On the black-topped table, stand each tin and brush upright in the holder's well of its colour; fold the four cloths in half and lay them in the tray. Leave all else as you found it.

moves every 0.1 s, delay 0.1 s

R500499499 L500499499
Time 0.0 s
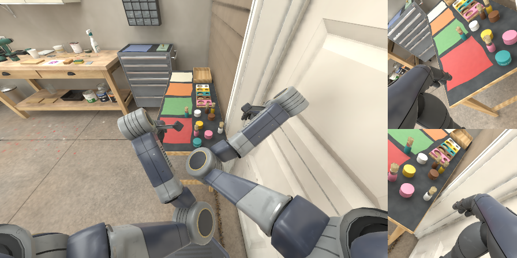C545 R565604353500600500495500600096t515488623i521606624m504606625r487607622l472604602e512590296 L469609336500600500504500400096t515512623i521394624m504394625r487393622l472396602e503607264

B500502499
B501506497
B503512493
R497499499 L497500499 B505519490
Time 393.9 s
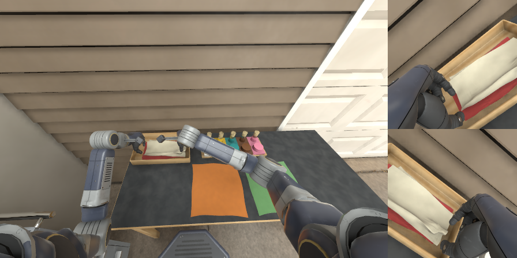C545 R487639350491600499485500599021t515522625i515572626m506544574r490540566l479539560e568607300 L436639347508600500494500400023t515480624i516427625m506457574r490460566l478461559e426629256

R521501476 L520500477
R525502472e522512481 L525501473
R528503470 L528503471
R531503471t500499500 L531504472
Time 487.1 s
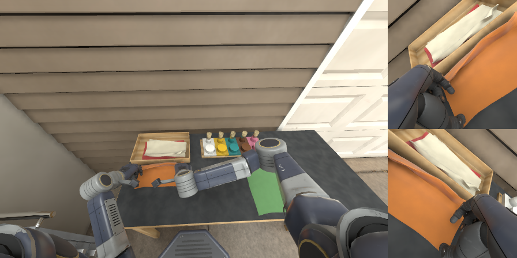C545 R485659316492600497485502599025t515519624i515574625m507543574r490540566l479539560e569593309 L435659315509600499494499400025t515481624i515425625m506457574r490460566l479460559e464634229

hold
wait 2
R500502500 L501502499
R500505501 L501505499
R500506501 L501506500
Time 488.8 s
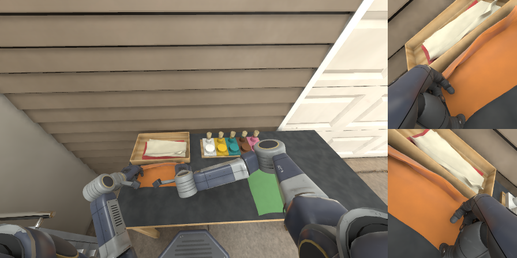C545 R485663317492600497485502599025t515519624i515574625m507543574r490540566l479539560e568594308 L435663315509600499494499400025t515481624i515425625m506457574r490460566l479460559e466634228

R500504499 L501501499
R500505499 L501502499
R500505498
R500506498t500501500 L500501499
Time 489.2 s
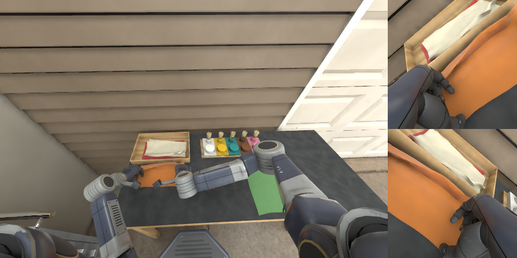C545 R484664317492600497485501599025t515519624i515574625m507543574r490540566l479539560e568595308 L435664315509600499494499400025t515481624i515425625m506457574r490460566l479460559e466634228

L500502500i500501500
R500505498 L500503500
L501503500499500500500
R500504499 L501503499
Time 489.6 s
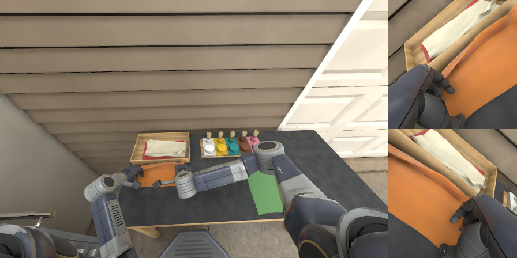C545 R484664317492600497485501599025t515519624i515574625m507543574r490540566l479539560e567596308 L435664316509600499494500400025t515481624i515426625m506457574r490460566l479460559e466634228

Ri500501501
L500504499
Rt501502500 Li501500501
Ri501501501
hold
L501504498
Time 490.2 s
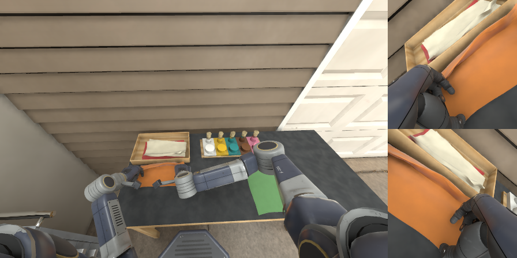C545 R484664318492600498485501599025t515519625i515573626m507543574r490540566l479539560e567595308 L435664316509600500495500400024t515481624i515426626m506457574r490460566l479460559e466634229

R500505498
Ri500502500
Ri500503500
Rt500506500i500494500 Lt500495500i500506500
Ri500495500 L501504498499501500500
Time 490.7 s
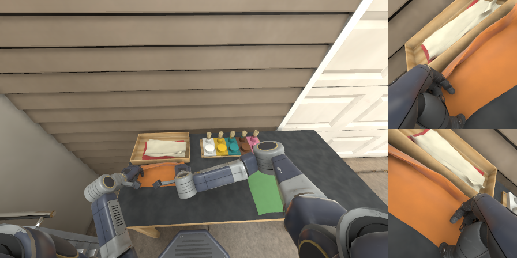C545 R484664317491600498485501599024t515520624i515574625m507543574r490540566l479539560e567596308 L435664316508600500495500400024t515481624i515426626m506457574r490460566l479460559e466634228

Ri500494500
Rt500506500i501492500 L501505498499500500500t500496500i500502499
Ri501497500 Lt500496500
R501504498t500507499
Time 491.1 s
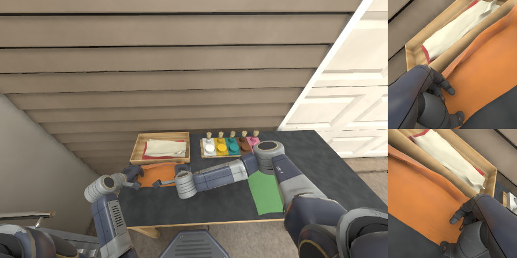C545 R484664318491600498485501599019t515524625i514572626m507543574r490540566l479539560e568595308 L435664316508600501494501400019t515476624i515427626m506457574r490460566l479460559e466633228

Rt500506499 L500504498t500496500i500501500
Rt499506499 Lt500496500i500500501
Rt500504500 Lt500495500
R500504497t500503500 Lt500494500
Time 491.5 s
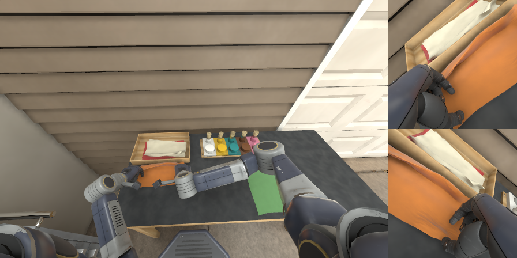C545 R484664318491600498485501599012t515530624i515572626m507543574r490540566l479539560e568595308 L435664316508600500494501400018t515474625i515426626m506457574r490460566l479460559e466633228

Rt500503500 Lt500495500
Rt500504500 Lt500495500
L501504499499500499500t500494499i500500499
R500505498t500504500 L501504498501500499500t500493499
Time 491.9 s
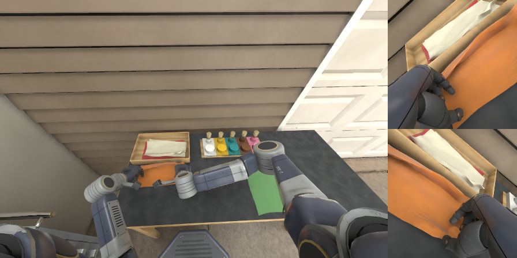C545 R484664318491600498485501599009t515534624i515572626m507543574r490540566l479539560e567596308 L435664316508600500494501400013t515470625i515426626m506457574r490460566l479460559e466633228

Rt500504500 Lt500495499
Rt500505500 L500504500501500500500t501493498i501508499m500500499r500500499
R500505498t500506499 L500504501t502488496i501514498m500500497r500500497l500500498
Rt500503499i500496499 Lt502483494i502517496
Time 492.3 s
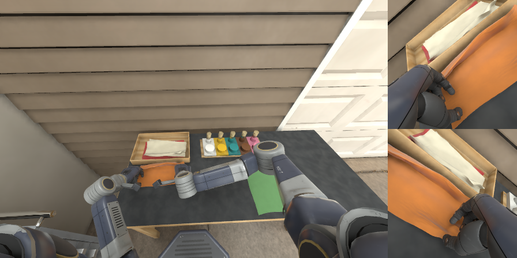C545 R484664318491600498485501599008t515535625i515573626m507543574r490540566l479539560e567596309 L435664316509600502494502400010t514468625i516430625m506457574r490460566l479460559e467633228

Rt501507497i501489498m500500499r500500499l500500499 Li501512497m500500497r500500497l501500497
Rt501513495i502483496m500500497r500500497l500500497 Lm500500497r500500497
R501504498t502518494i503480495l501500497 L500502499m500500497l501499498
Rm500500497r500500497 Lt500495499i500502500m500500497r500500497l500500498
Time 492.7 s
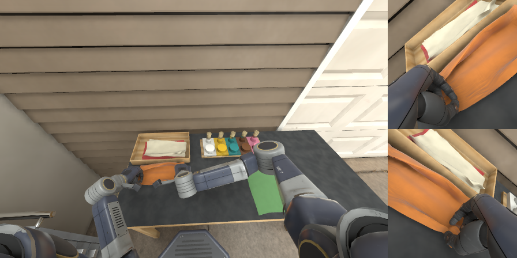C545 R484664318492600498485501599000t516543622i515567625m507543572r490540564l479539558e568595308 L435665316509600502494502400000t516455620i517443622m506457569r490460562l479460556e468633227

Rt501507497m500500497r500500497l501501497 L500503499i500503500m500500497l500500498
Rm500500497 Lt500495499m500500497r500499497l500500498
Rm500500497r500500497l500500498 L500503499t501494498i501504499m500500497r500499497l500499498
Rm500500497r500500497l500500498 Lt501493498m500500497l500499498
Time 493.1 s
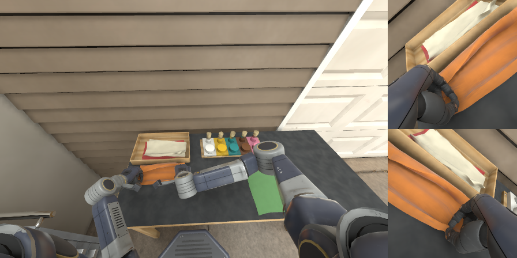C545 R484665317492600497485501599000t516547621i516563624m507544569r490540561l479540555e568596308 L435665316509600502494503400000t516454621i517444622m506457566r490459559l479460553e468633227

Rm500500497l500500498 Li501505499m500499498r500499498l500499498
Rm500500497r500501497l500501498 L500503498
R500502496m500500497l500501498 L500502496m500499499r500499499
R500502494m500501498 L501502493t500492498i500506498m500499499r500499499
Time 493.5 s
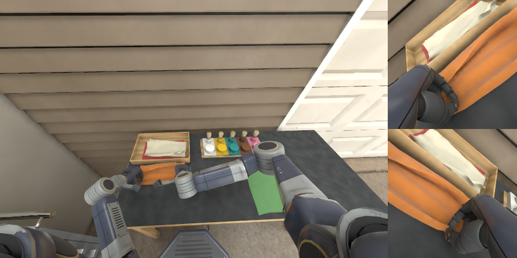C545 R484665317492600497485501599000t516547621i516563624m507544565r490540558l479540552e568596308 L435665315509600503494503400000t516453621i517443623m506456563r490458557l478459551e468633227

R500503491r499501499l500501499 L501502490
R501502490m500501499 L500502488t501493497i501509497r499499499
R501502489r500502499l500501499 L500502487t501493497
R501503490 L500502487
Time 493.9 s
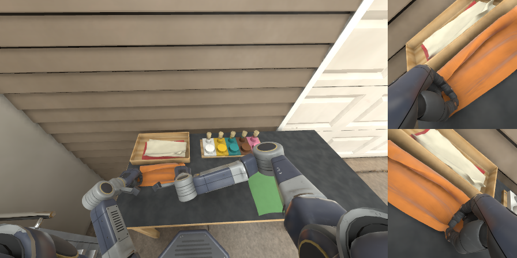C545 R484665315492600498485501599000t516547621i516563624m507545563r490541557l478541551e567596307 L435664312509600503494503400000t516451621i516441624m506455562r490457556l478459551e472632226

R500500499500500500500 L500500499500500500500t499506503i499495501m500502512r500503510l501502509
Lt499504503
R500500501r499501500
Lt500499501i500497501l500500502
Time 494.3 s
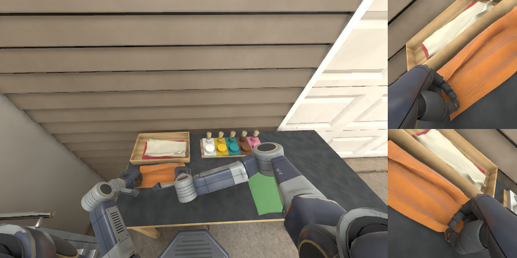C545 R484665315491600498485501599000t516546621i516561624m507545563r490543556l478542551e568597307 L436664312509600503494504400000t515454624i515436625m506457574r490460565l479461559e473632226

Lt500499501i500498501
Lt500498499i501504499m500499500
R500501499 L500501498t500492496i501511497m500500497r500499498l500500497
R500502497 L500501497t501485494i502518495r500500497l501500497
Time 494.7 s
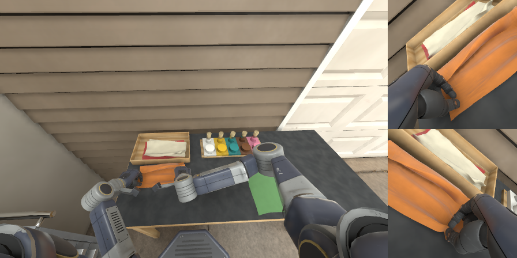C545 R484665315491600498485501599000t516546621i516561624m507545563r490543556l478542551e568597307 L435664311509600503494503400000t516452624i516439624m506457574r490460565l479461559e473631226

R500502496 L500501496i502514496m500500497
R500503494 L500501494m500500497r500500497l501499498
R501503493 L500501493m500500497r500500497l501500498
R501503492 L500502493m500500497l500500498
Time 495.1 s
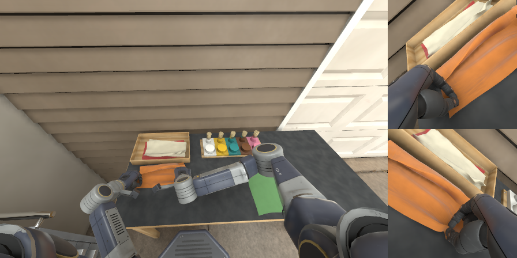C545 R484665314491600498485500599000t516546621i516562624m507545563r490543556l478542551e567597307 L436664310509600503494504400000t515450623i516440625m507456570r490460562l479460556e474631225

R500503493t501506498 Lm500500497r500500497l500500498
Lm500500497l500500498
Lm500500497r500499497l500499498
Lm500500497l500499498
Lm500500497r500499498
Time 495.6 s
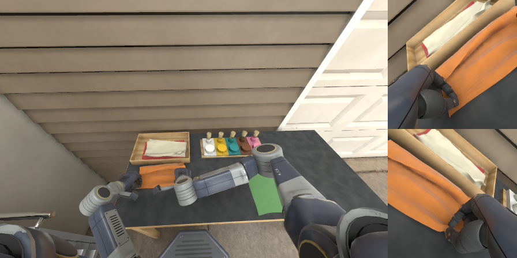C545 R484665313491600499485500599000t516547621i516563624m507545563r490543556l478542551e567598307 L435664309509600504494504400000t515450623i516440625m507456566r490460558l478460553e475630224

R500502496 L500500497m500500497r500499499l500499499
R500501496498499500500 L500497498498500500500r500499499l500499499
R500500496 L500495500498500500500m500499498r500499499
R500499497498500500500 L501493503498500500500r500499499
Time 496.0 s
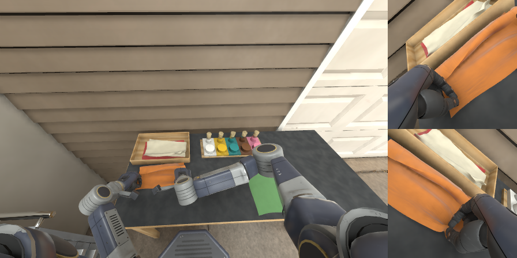C545 R485665312491600497485501599000t516547621i516562624m507545563r490543556l478542551e567598307 L436663309509600502494502400000t515450623i516441625m507456564r490459557l478458551e475631225

R500498498 L501494504r500498499
R500498499 L500495505499501500500t500502501i500502501m500502511r500502510l501503509
Rt501506498 Lt500505501r500502510
Lt500506501i500504501
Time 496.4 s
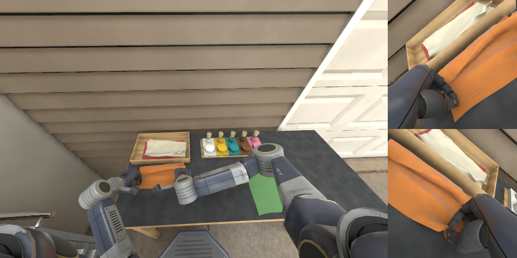C545 R484664312492600496485503599000t516547621i516561624m507545563r490543556l478542551e568597307 L436661311509600500494500400000t515452624i516440626m507457568r490460561l479461555e471632226

Li501507500l500500502
Li501507499
L500499500t500509500i500497499
L500499501t500512499i498486499
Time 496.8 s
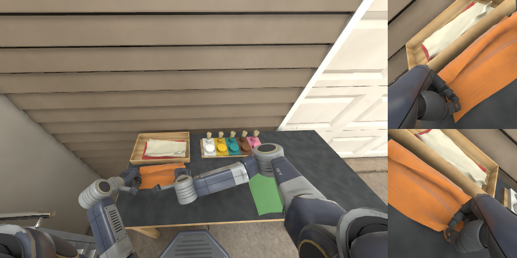C545 R484664312492600496485503599000t516547621i516562624m507545563r490543556l478542551e568597307 L436661311509600500494500400000t515459625i516446626m507457574r490460566l479461560e470632226

L500499501t500518499i498481500
L500499502t500516500
L501499502t500511500i500493500
L501499502
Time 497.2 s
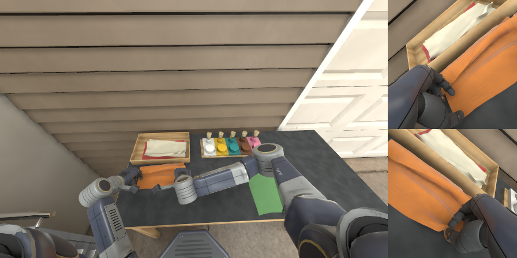C545 R484664312492600496485503599000t516547621i516562624m507545563r490543556l478542551e568597307 L436661312509600500494500400019t515477624i515428626m507457574r490460566l479461560e469633227

L500500502
L500500502
L500501501
L500501501
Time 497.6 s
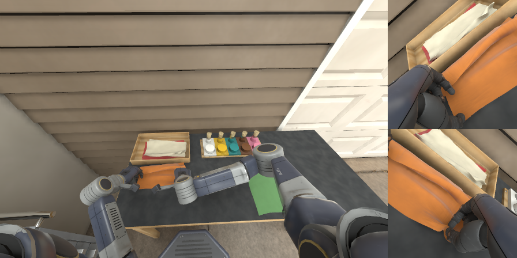C545 R484664312492600496485503599000t516547621i516562624m507545563r490543556l478542551e568597307 L436661313509600500494500400023t515480624i515427626m507457574r490460566l479461560e468633227

hold
hold
L500501500
L500503501
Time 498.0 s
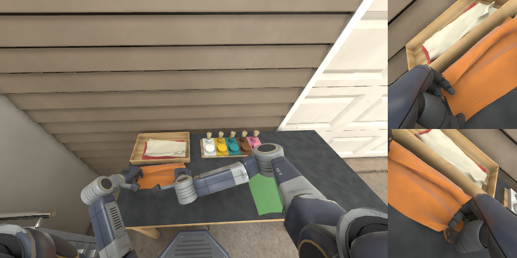C545 R484664312492600496485503599000t516547621i516562624m507545563r490543556l478542551e568597307 L436661313509600500494500400023t515480624i515427626m507457574r490460566l479461560e467633227

L500503501499499500500
L500502500
hold
hold
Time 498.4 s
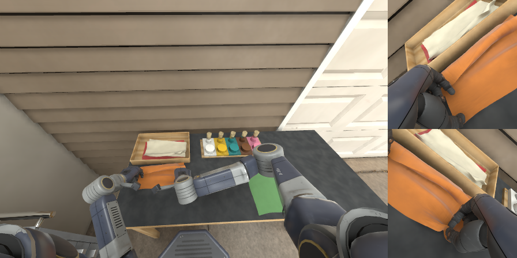C545 R484664312492600496485503599000t516547621i516562624m507545563r490543556l478542551e568597307 L435663314509600499495499400023t515480624i515427626m507457574r490460566l479461560e467633227

hold
L500501499
L501503499
L501504499
L500504500
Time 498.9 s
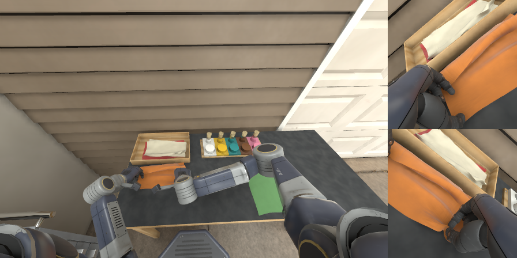C545 R484664312492600496485503599000t516547621i516562624m507545563r490543556l478542551e568597307 L436664314509600499494499400023t515480624i515427626m507457574r490460566l479461560e467633227

L500504499
L501505499
Li500499500
hold
L500504499t500499500i500498500
